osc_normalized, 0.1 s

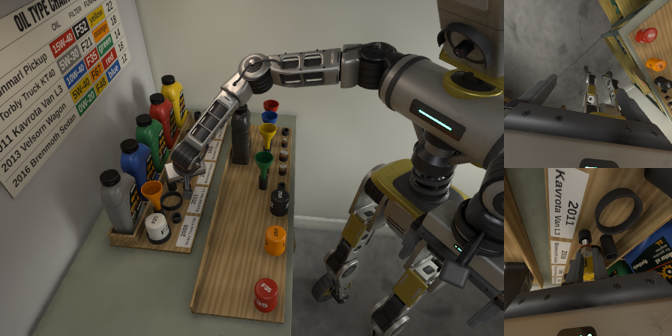R 506 -457 67, -6 -49 -87, 99 -12 0, 17. L 333 216 354, 0 0 -100, 0 -100 0, 110. Base. Camera 690 278 812, -36 -62 -69, -86 50 0

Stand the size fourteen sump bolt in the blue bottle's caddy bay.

[0.000, 0.000, 0.000, 0.000, 0.000, 0.000, 0.99, 0.000, 0.000, 0.000, 0.000, 0.000, 0.000, -1.00, 0.000, 0.000, 0.000]
